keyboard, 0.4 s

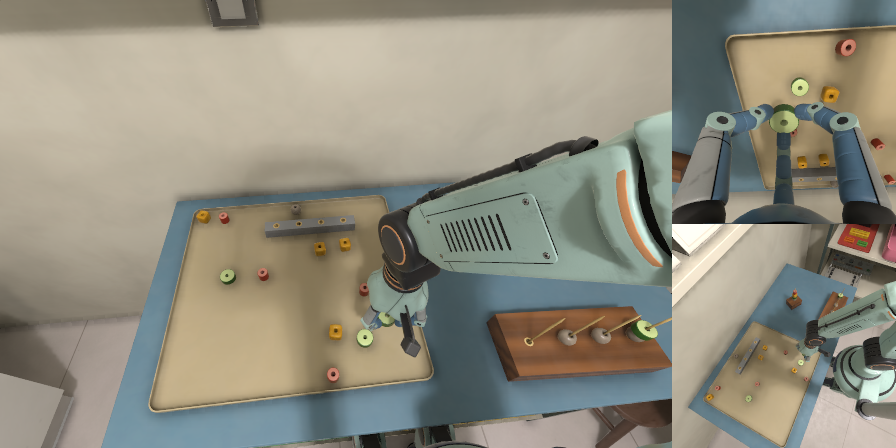R 95 541 212, -1 100 0, -89 -1 45, 29, tips 0 -22 147, 19 11 147, -20 11 146. Base. Camera 1469, 0 79 62, 100 0 0

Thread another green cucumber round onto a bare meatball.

> d89 r27 w5 x15
